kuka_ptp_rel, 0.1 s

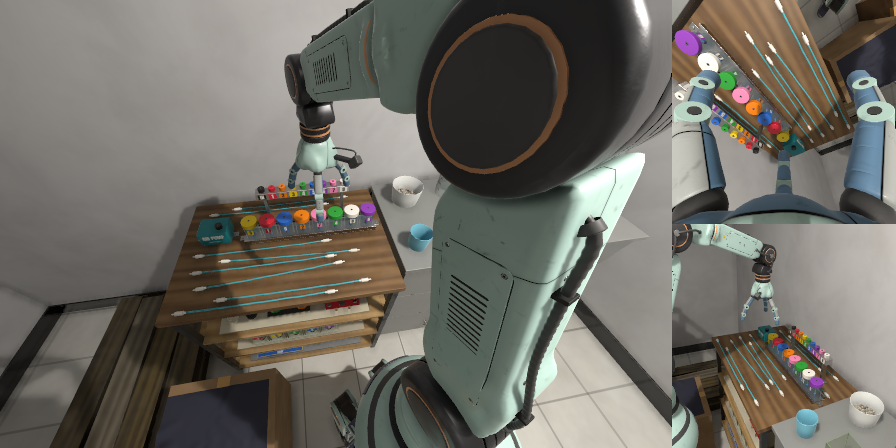R joints 7 5 97 1 70 -97, 428 -47 1151, 0 0 -100, 0 100 0, 142, tips 0 -82 147, 71 41 147, -71 41 147. Torso joints 280. Base. Head -34 48. Camera 37 167 1528, 56 -38 -74, -56 -83 0

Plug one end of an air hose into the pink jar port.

SET_base({forward 7.6, left 9.7, turn_left -3.33})
